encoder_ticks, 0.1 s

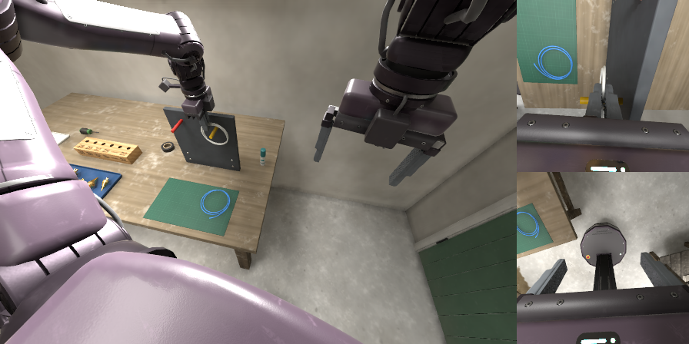R joints 145 17 -102 103 -84 52 173, 376 -23 1257, 0 0 -100, 0 -100 0, 110. L joints -34 136 17 90 -58 33 45, 526 426 1089, 8 2 -100, 97 22 9, 4. Torso joints 777. Base. Camera 126 35 1483, 57 27 -77, 43 -90 0
3702,2241,883,3220,1096,2642,4017,110,1664,3597,2239,3068,1384,2429,2559,4,777,0,0,2048

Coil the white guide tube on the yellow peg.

3702,2242,885,3222,1095,2643,4018,110,1632,3602,2246,3049,1403,2422,2563,1,777,0,0,2048
